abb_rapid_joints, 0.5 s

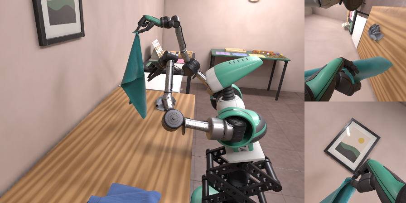R joints 136 15 -41 58 45 -74 21, 653 -102 1413, 72 16 -67, 65 14 74, 0, tips 14 37 125, 17 51 126, 7 45 63, -10 43 56, -22 41 51. L joints 110 14 -40 93 67 -92 -29, 558 -29 1154, 64 3 -77, -10 99 -4, 24, tips 15 -27 124, 24 -66 125, 6 -67 125, -10 -40 66, -22 -39 59. Torso joints 121. Base. Camera 298 1209 1540, 18 -90 -39, -98 -21 3
T_ROB_R: MoveAbsJ [136.1,15.3,-41.3,58.4,44.7,-74.5,20.5], vmax, fine, tool0;
T_ROB_R: g_MoveTo 0.0;
T_ROB_R: Set_thumb [14.2,37.4,124.7];
T_ROB_R: Set_index [16.6,51.1,125.5];
T_ROB_R: Set_middle [6.6,45.1,62.6];
T_ROB_R: Set_ring [-9.7,43.1,55.8];
T_ROB_R: Set_little [-21.7,41.4,50.9];
T_ROB_L: MoveAbsJ [109.7,14.1,-40.3,93.2,67.0,-92.4,-28.6], vmax, fine, tool0;
T_ROB_L: g_MoveTo 24.4;
T_ROB_L: Set_thumb [14.7,-27.1,124.1];
T_ROB_L: Set_index [23.9,-66.4,125.3];
T_ROB_L: Set_middle [6.3,-66.5,125.4];
T_ROB_L: Set_ring [-9.8,-40.0,66.2];
T_ROB_L: Set_little [-21.7,-39.3,59.4];
Set_torso [120.9];
Set_base [0.0,0.0,0.0];

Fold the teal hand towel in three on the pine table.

T_ROB_R: MoveAbsJ [136.1,15.4,-41.3,58.5,44.8,-74.5,20.5], vmax, fine, tool0;
T_ROB_R: Set_thumb [16.6,57.2,117.6];
T_ROB_R: Set_index [20.1,31.1,116.5];
T_ROB_R: Set_ring [-9.8,43.3,55.7];
T_ROB_R: Set_little [-21.1,40.8,51.5];
T_ROB_L: MoveAbsJ [110.1,12.1,-45.2,97.4,58.9,-86.5,-32.4], vmax, fine, tool0;
T_ROB_L: Set_thumb [14.8,-26.8,124.2];
T_ROB_L: Set_index [24.1,-66.1,125.5];
T_ROB_L: Set_middle [6.1,-66.7,125.2];
T_ROB_L: Set_ring [-9.8,-40.1,66.6];
T_ROB_L: Set_little [-21.5,-39.3,59.4];
